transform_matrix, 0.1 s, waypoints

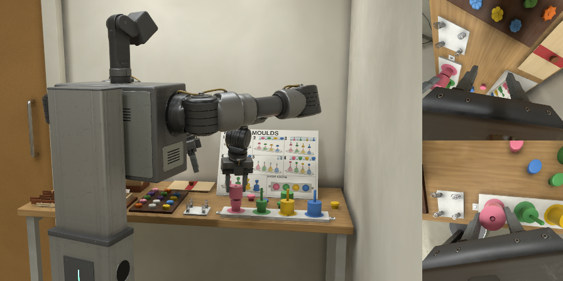R 456 -204 99, 21 13 -97, 54 -84 0, 49. L 537 4 142, 12 -22 -97, 88 47 0, 63. Base. Camera -1122 -854 574, 89 42 -17, 43 -90 -1
right matrix: 0.815 0.539 0.210 0.456 0.522 -0.842 0.134 -0.204 0.249 0.001 -0.968 0.099; gripper: 0.049
left matrix: -0.456 0.882 0.117 0.537 0.855 0.471 -0.216 0.004 -0.246 0.001 -0.969 0.142; gripper: 0.063
base: 0.000 0.000 0.000

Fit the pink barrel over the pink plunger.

right matrix: 0.814 0.544 0.203 0.456 0.529 -0.839 0.130 -0.204 0.241 0.002 -0.971 0.094; gripper: 0.045
left matrix: -0.454 0.882 0.122 0.537 0.856 0.470 -0.214 0.004 -0.246 0.007 -0.969 0.142
